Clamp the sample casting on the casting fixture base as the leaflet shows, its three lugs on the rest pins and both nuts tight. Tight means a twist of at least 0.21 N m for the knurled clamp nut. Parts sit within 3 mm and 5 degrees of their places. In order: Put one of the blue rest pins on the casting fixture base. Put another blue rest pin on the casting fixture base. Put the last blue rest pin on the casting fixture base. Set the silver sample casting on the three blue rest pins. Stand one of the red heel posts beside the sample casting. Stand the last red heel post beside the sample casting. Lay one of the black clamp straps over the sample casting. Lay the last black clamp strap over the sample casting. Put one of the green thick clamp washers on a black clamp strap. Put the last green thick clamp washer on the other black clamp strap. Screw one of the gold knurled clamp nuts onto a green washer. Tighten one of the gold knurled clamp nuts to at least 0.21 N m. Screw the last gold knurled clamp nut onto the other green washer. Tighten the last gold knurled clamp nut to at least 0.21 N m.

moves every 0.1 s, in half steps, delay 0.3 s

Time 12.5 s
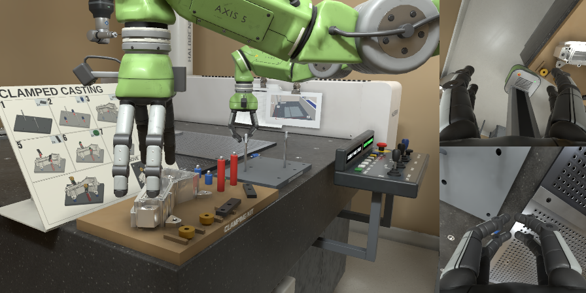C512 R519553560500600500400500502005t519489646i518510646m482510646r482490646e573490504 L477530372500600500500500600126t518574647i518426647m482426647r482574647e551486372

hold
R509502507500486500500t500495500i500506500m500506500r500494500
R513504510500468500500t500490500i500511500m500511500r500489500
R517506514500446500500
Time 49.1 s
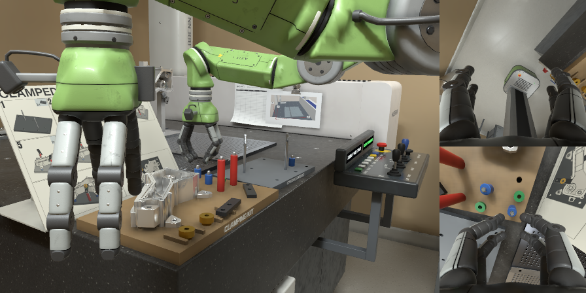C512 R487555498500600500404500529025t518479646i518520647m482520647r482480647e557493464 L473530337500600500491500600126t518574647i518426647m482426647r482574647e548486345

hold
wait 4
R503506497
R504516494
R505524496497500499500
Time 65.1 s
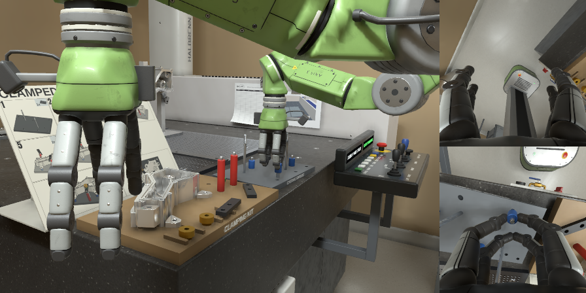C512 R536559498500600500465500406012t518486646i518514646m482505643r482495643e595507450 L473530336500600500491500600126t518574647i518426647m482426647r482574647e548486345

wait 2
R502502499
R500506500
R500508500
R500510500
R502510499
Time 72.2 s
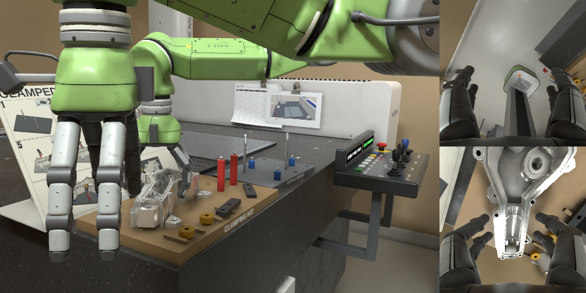C512 R470556429500600500600500504077t518453646i518547647m482546646r482454646e547483434 L473530336500600500491500600126t518574647i518426647m482426647r482574647e548486345

Rt500505500i500495500m500495500r500505500
Rt500505500i500495500m500495500r500505500
Rt500499500i500495500m500495500r500500501
R504500500t500499500i500495500m500495500r500499500
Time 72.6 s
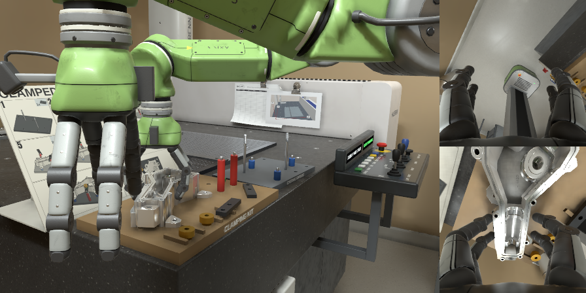C512 R470557430500600500600500504064t518461646i518541647m482540646r482460646e547484434 L473530336500600500491500600126t518574647i518426647m482426647r482574647e548486345

Ri500495500m500495500
Ri500495500m500495500
Ri500501500m500495500
Ri500501500m500499500
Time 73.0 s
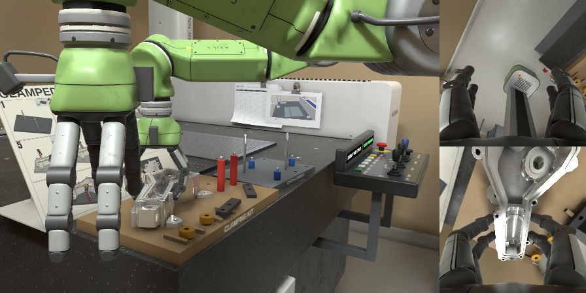C512 R470557429500600500600500504057t518462646i518535647m482535646r482461647e547484434 L473530336500600500491500600126t518574647i518426647m482426647r482574647e548486345

Rt500513498i500482496m500484496r500518497
Rt500525494i500465488m500467488r500536490
Rt500534489i500454479m500455479r500547482
Rt500532489
Rm500457479
Rr500544483
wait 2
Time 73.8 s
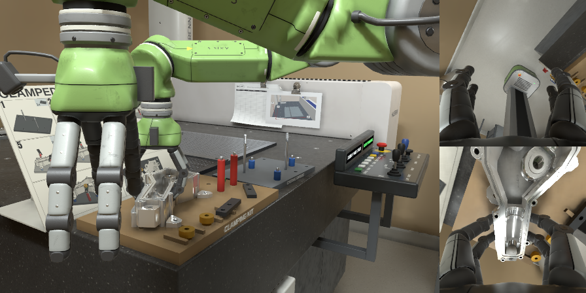C512 R470557429500600500600500504051t519465646i518532646m482529646r482464646e547484434 L473530336500600500491500600126t518574647i518426647m482426647r482574647e548486345

R502488499
R502478499
R503456501
R503436503
R504420505
R508418509
R518426527
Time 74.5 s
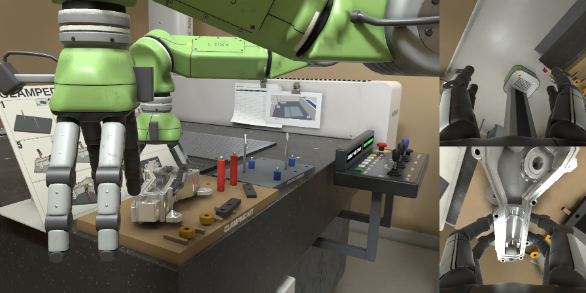C512 R470553429500600500600500504051t519465646i518532646m482529646r482464646e547483434 L473530336500600500491500600126t518574647i518426647m482426647r482574647e548486345

R530438548
R540458566500502500500
R544474577502504499500
R548484580
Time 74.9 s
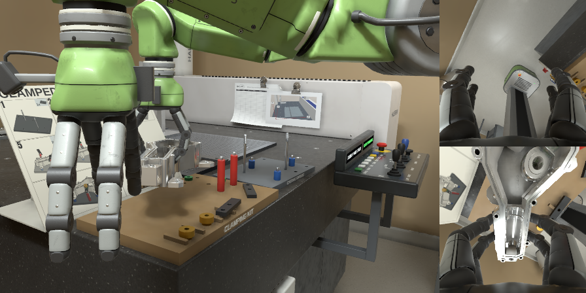C512 R472537432500600500600500504051t519465646i518532646m482529646r482464646e549480435 L473530336500600500491500600126t518574647i518426647m482426647r482574647e548486345

R548484580501504497500
R550486579
R550486579502504499500
R551486578
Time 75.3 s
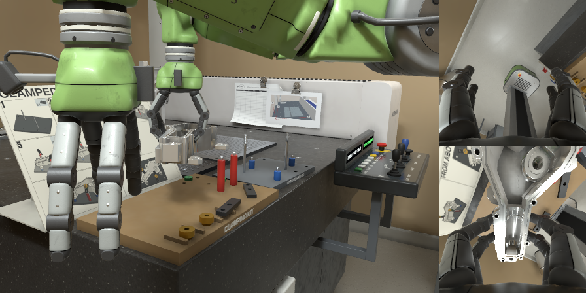C512 R480531448499600500600501502051t519465646i518532646m482529646r482464646e557481442 L473530336500600500491500600126t518574647i518426647m482426647r482574647e548486345

R553484575502504499500
R557486576
R558486573502502499500
R557486571502504499500
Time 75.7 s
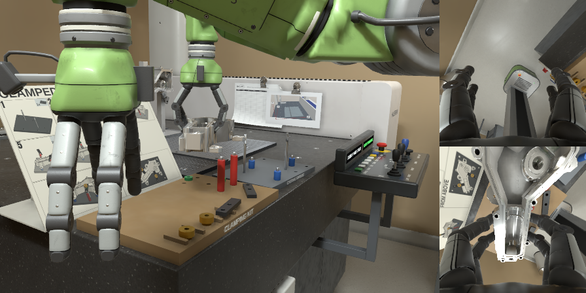C512 R491529465499600499600501500051t519465646i518532646m482529646r482464646e565482448 L473530336500600500491500600126t518574647i518426647m482426647r482574647e548486345

R559486570
R563486569503504497500
R565486568503504497500
R564486566502504499500
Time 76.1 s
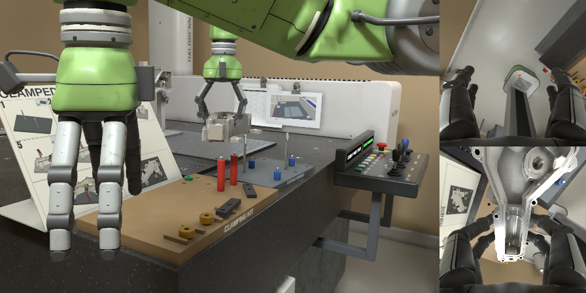C512 R502527481499600499600501497051t519465646i518532646m482529646r482464646e573482453 L473530336500600500491500600126t518574647i518426647m482426647r482574647e548486345

R564486566502504499500
R564488566
R562498562502502499500
R552522549
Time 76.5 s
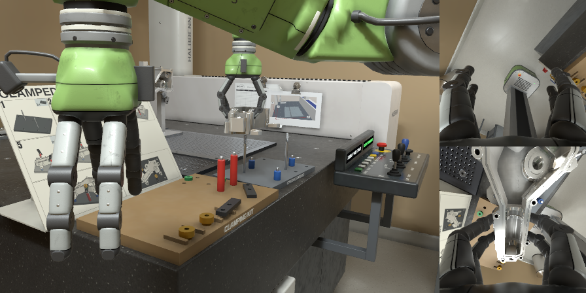C512 R516525496499600499600501494051t519465646i518532646m482529646r482464646e580481456 L473530337500600500491500600126t518574647i518426647m482426647r482574647e548486345

R538548536
R521564519
R509568505
R502562499502502499500
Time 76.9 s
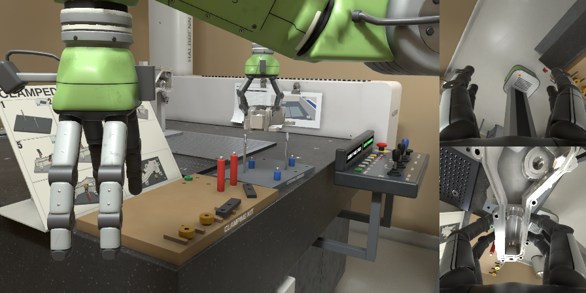C512 R528526509499600499600501493051t519465646i518532646m482529646r482464646e585481460 L473530337500600500491500600126t518574647i518426647m482426647r482574647e548486345

R501550497
R500534496
R501518497
R502506499
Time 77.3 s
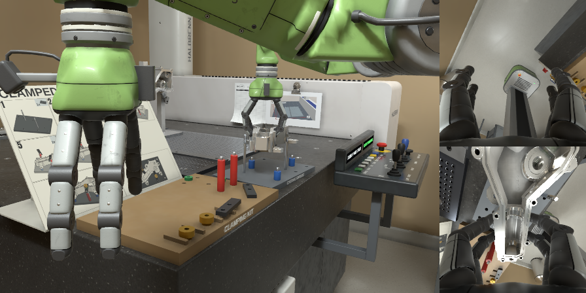C512 R531541512500600499600500492051t519465646i518532646m482529646r482464646e587489460 L473530337500600500491500600126t518574647i518426647m482426647r482574647e548486345

R502500499
R501498497
hold
hold
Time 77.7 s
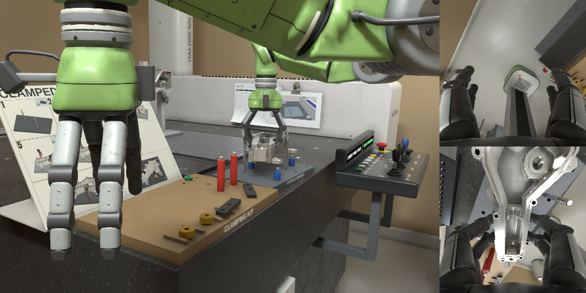C512 R531547512500600499600500492051t519465646i518532646m482529646r482464646e587492460 L473530337500600500491500600126t518574647i518426647m482426647r482574647e548486345

hold
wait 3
R503494497502500499500
hold
R502496499
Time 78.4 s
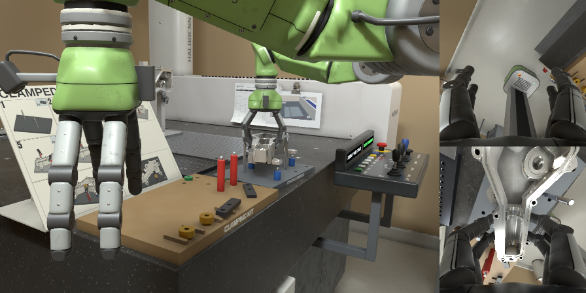C512 R531548512500600499600500492051t519465646i518532646m482529646r482464646e587492459 L473530337500600500491500600126t518574647i518426647m482426647r482574647e548486345

hold
hold
hold
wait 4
R501498497504500498500
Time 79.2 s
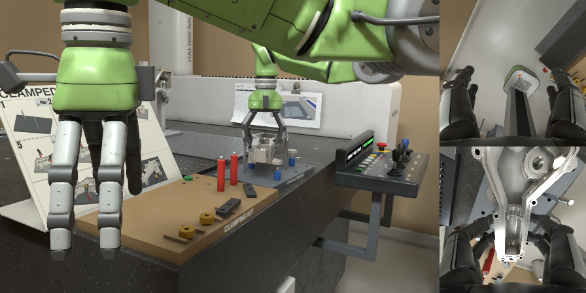C512 R531548512500600500600500492051t519465646i518532646m482529646r482464646e587492459 L473530337500600500491500600126t518574647i518426647m482426647r482574647e548486345

R501500497
R502504499504500498500
R502504499
R502504499
R502504499
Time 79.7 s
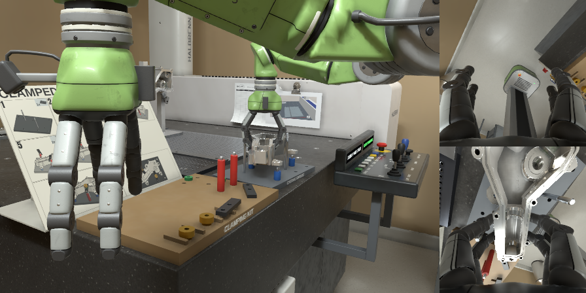C512 R531549512501600501600499492051t519465646i518532646m482529646r482464646e587492459 L473530337500600500491500600126t518574647i518426647m482426647r482574647e548486345

R502506499
R501506497
R501504497
R502504499
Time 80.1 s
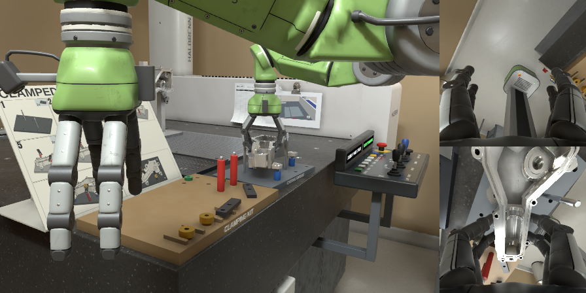C512 R531551512501600501600499492051t519465646i518532646m482529646r482464646e587493459 L473530337500600500491500600126t518574647i518426647m482426647r482574647e548486345

hold
hold
hold
Rt500525493i500462485m500464486r500537488
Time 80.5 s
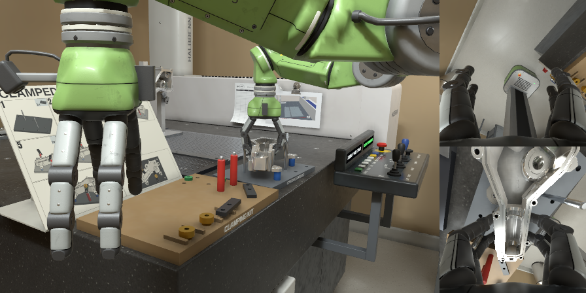C512 R531552512501600501600499492051t519465646i518532646m482529646r482464646e587494459 L473530337500600500491500600126t518574647i518426647m482426647r482574647e548486345

R501500497500500500500t500510499i500485497m500485497r500515498
Rt500499500i500500501m500500501r500500501
Rt500499500i500501500m500501500r500499500
Rt500498500i500501500m500501500r500499500
Ri500501499m500501499r500498499
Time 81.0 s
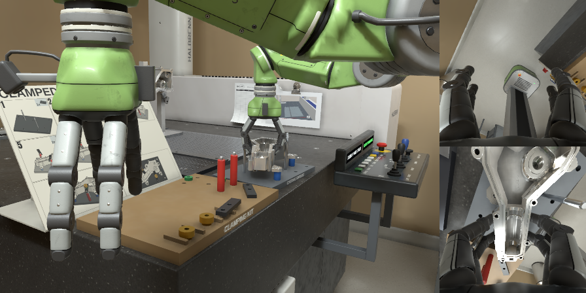C512 R531552512501600501600499492052t519465646i518532646m482530646r482464646e587494459 L473530337500600500491500600126t518574647i518426647m482426647r482574647e548486345

Rt500495500i500505500m500505500r500496500
Rt500491500i500512500m500514500r500491500
Rt500493500i500511500m500516500r500494500
Rt500497500i500506500m500510500r500497500
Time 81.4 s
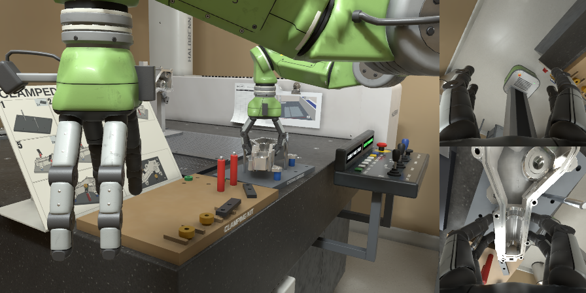C512 R531553512501600501600499492057t519462646i518535647m482532647r482461646e587494459 L473530337500600500491500600126t518574647i518426647m482426647r482574647e548486345

Rm500502500
R503488501
R503472501t500502500i500499500m500499500r500501500
R499450494500502500500t500507500i500493500m500494500r500507500
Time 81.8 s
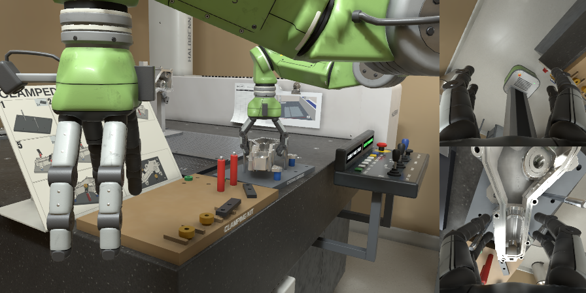C512 R531553512501600502600499492075t519455646i518545647m482547647r482454646e587494459 L473530336500600500491500600126t518574647i518426647m482426647r482574647e548486345

R496430480500504500500t500512500i500488500m500489500r500512500
R486438454498516501500t500512500i500488500m500488500r500512500
R476460425498530501500t500512500i500488500m500488500r500512500
R464486409498538501500t500512500i500488500m500488500r500512500
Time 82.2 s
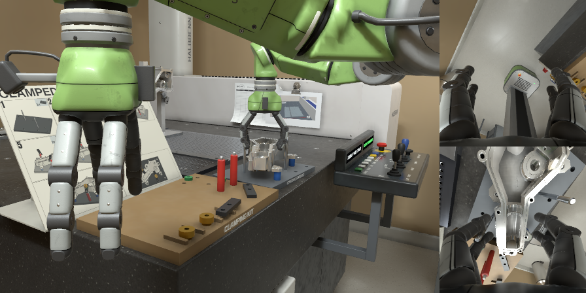C512 R530545511501600502600499491067t519459646i518542647m482543647r482458646e587490458 L473530337500600500491500600126t518574647i518426647m482426647r482574647e548486345

R455500406498542501500t500511500i500488500m500488500r500512500
R445508413497546499500t500505500i500494500m500493500r500505500
R433508422498546501500t500503500i500495500m500495500r500505500
R435510437498538501500t500503500i500495499m500495499r500505499
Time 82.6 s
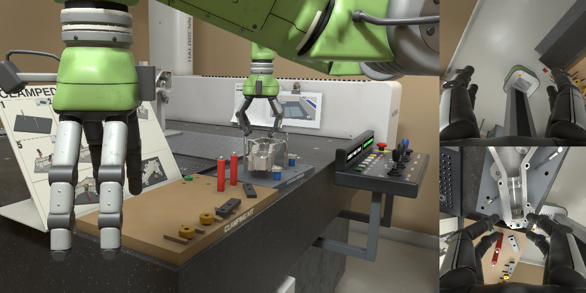C512 R525537497500600502596500472041t519473646i518529647m482531647r482471647e587490453 L473530336500600500491500600126t518574647i518426647m482426647r482574647e548486345

R446512452496528502500t500500501i500499500m500499500r500501500
R464512468497516503500t500499500m500499500r500501500
R481512482499508503500t500499500i500501500m500499500
R494510492m500499500
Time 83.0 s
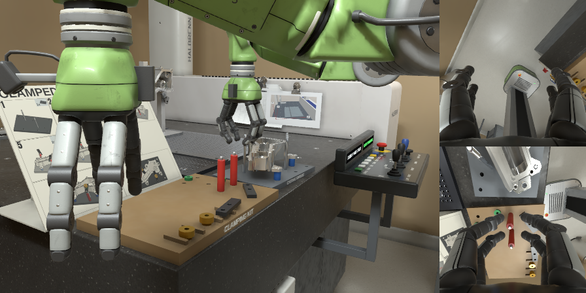C512 R512540480501600501582500443026t519479646i518521647m482522647r482478646e581493450 L473530336500600500491500600126t518574647i518426647m482426647r482574647e548486345

R502506499t500501500
hold
hold
hold
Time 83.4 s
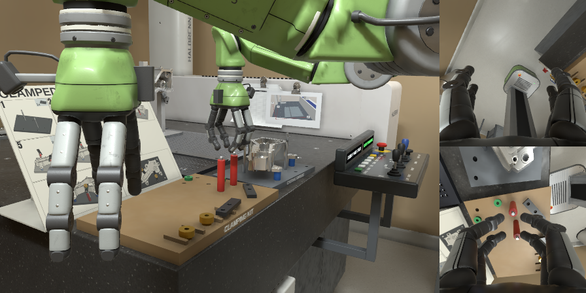C512 R506543475501600500577500436026t519479647i518521647m482521647r482479646e577494449 L473530336500600500491500600126t518574647i518426647m482426647r482574647e548486345

R502500499
hold
hold
hold
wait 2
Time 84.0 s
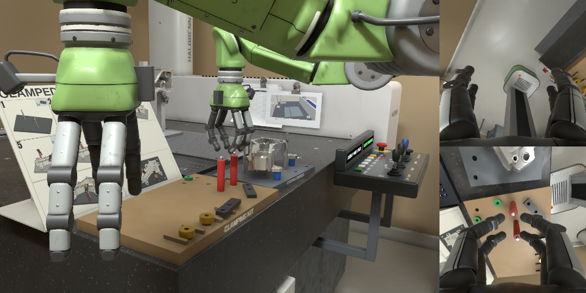C512 R506543475500600500577500436025t519480647i518521646m482521646r482479646e577495449 L473530336500600500491500600126t518574647i518426647m482426647r482574647e548486345

hold
hold
R503500501
hold
R503498501
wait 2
R503508501
R504522500
R504534500
R503542501t500501500i500499500m500499500
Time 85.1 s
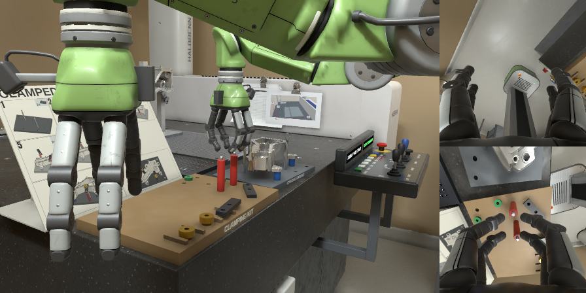C512 R506543475500600500577500436025t519480647i518521646m482521646r482479646e577495449 L473530336500600500491500600126t518574647i518426647m482426647r482574647e548486345

R502536499t500505500i500495500m500495500r500504500
R504524498
R503514501t500505500i500495500m500495500r500504500
R503508501t500505500i500495500m500495500r500504500
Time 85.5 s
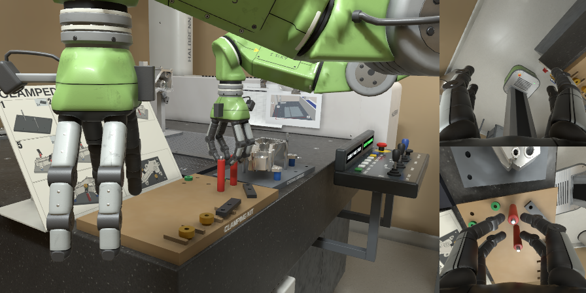C512 R506551475500600500577499436024t519480647i518520646m482520646r482479646e578498449 L473530336500600500491500600126t518574647i518426647m482426647r482574647e548486345

Rt500503500i500499500m500495500r500504500
Rt500499500m500495500r500504500
Rt500499499i500500499r500504500
Rt500507497i500491496m500493497r500507497
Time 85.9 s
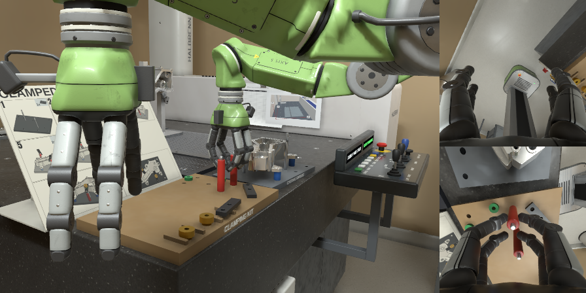C512 R506554475500600500577500436015t519486647i518516647m482514647r482484646e578499449 L473530336500600500491500600126t518574647i518426647m482426647r482574647e548486345

Rt500517493i500479491m500482491r500517491
Rt500523489i500469484m500473484r500526485
Rt500523489i500467483m500476485r500524486
Rt500522489m500478486r500523487
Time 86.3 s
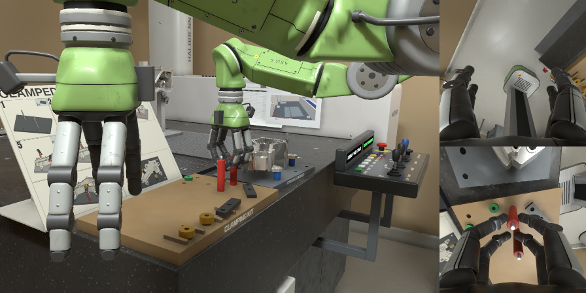C512 R506554475500600500577500436014t519486646i518516646m482507645r482491645e578499449 L473530336500600500491500600126t518574647i518426647m482426647r482574647e548486345

hold
R502488499
R503472501
R504468518500504500500
R502474545500506500500
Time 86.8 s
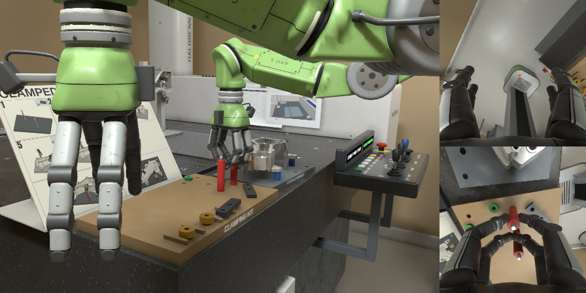C512 R506554475500600500577500436011t519488646i518515646m482504643r482494643e578499449 L473530336500600500491500600126t518574647i518426647m482426647r482574647e548486345

R501482572500510500500
R502490591500516500500
R503498597500516500500
R503500597502516499500
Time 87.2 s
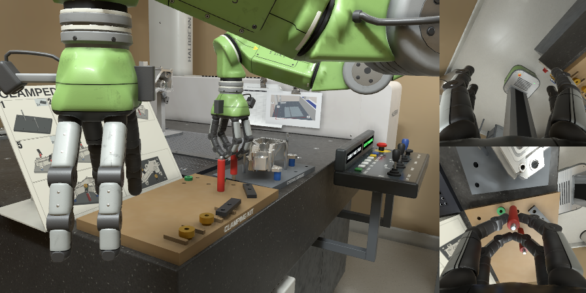C512 R506548482500600500575500434011t519488646i518515646m482504643r482494643e577497451 L473530336500600500491500600126t518574647i518426647m482426647r482574647e548486345

R503500582503514501500
R503504562501510502500
R502508540
R503508521503502501500
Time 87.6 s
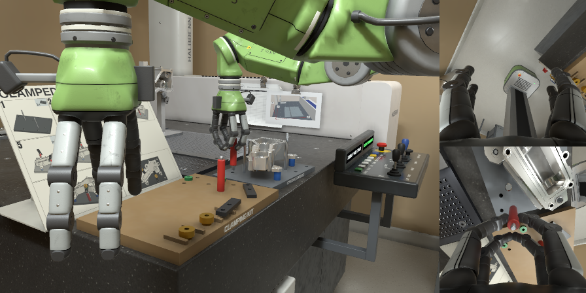C512 R506548503501600500566499425011t519488646i518515646m482504643r482494643e572493461 L473530337500600500491500600126t518574647i518426647m482426647r482574647e548486345

R501506508503502501500
R501504502
hold
hold
